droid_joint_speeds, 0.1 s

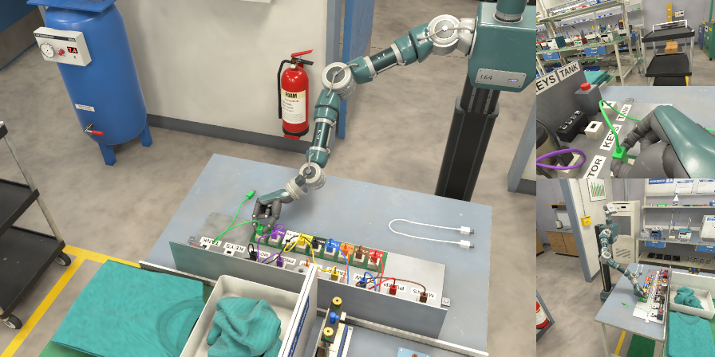R joints 46 61 -75 63 2 -44 162, 622 -584 854, 74 -8 -67, -1 -99 11, 2, tips 19 37 123, 16 62 126, 6 45 62, -10 44 55, -22 42 50. Torso joints 751. Base. Camera 1561 -187 2003, -68 -27 -68, -32 95 -5

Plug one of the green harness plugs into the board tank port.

[-0.13, -0.14, 0.01, -0.13, -0.47, -0.11, 0.34, 1.00, -0.017, -0.004, -0.002, 0.000, 0.000, 0.000, 0.000, 0.000, 0.000, 0.000, 0.000, 0.000, 0.000, 0.000, 0.000, 0.000, 0.000, 0.000, 0.00]
